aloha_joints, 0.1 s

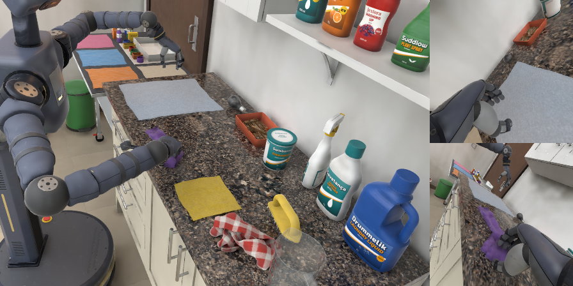R joints 58 66 -67 110 116 -42 -50, 484 -161 755, 11 34 -93, 28 89 36, 30, tips 15 23 124, 21 68 125, 4 68 125, -13 69 122, -28 71 109. L joints 93 81 -80 110 79 -69 26, 517 397 867, 0 0 -100, -100 8 0, 45, tips 15 -17 124, 21 -76 125, 4 -77 125, -13 -77 122, -28 -78 109. Torso joints 674. Base. Camera 434 -1147 1509, 18 81 -56, 98 -13 12
[1.626, 1.417, -1.398, 1.912, 1.384, -1.196, 0.447, 0.46, 0.015, -0.017, 0.124, 0.021, -0.076, 0.125, 0.004, -0.077, 0.125, -0.013, -0.077, 0.122, -0.028, -0.078, 0.109, 1.016, 1.144, -1.171, 1.916, 2.030, -0.728, -0.868, 0.31, 0.015, 0.023, 0.124, 0.021, 0.068, 0.125, 0.004, 0.068, 0.125, -0.013, 0.069, 0.122, -0.028, 0.071, 0.109, 0.674, 0.000, 0.000, 0.000]

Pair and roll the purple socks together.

[1.626, 1.417, -1.398, 1.912, 1.384, -1.196, 0.448, 0.46, 0.015, -0.017, 0.124, 0.021, -0.077, 0.125, 0.004, -0.077, 0.125, -0.013, -0.077, 0.121, -0.028, -0.078, 0.109, 1.088, 1.109, -1.227, 1.919, 1.888, -0.788, -0.724, 0.31, 0.015, 0.026, 0.124, 0.021, 0.066, 0.125, 0.004, 0.067, 0.125, -0.013, 0.065, 0.122, -0.028, 0.067, 0.109, 0.674, 0.000, 0.000, 0.000]
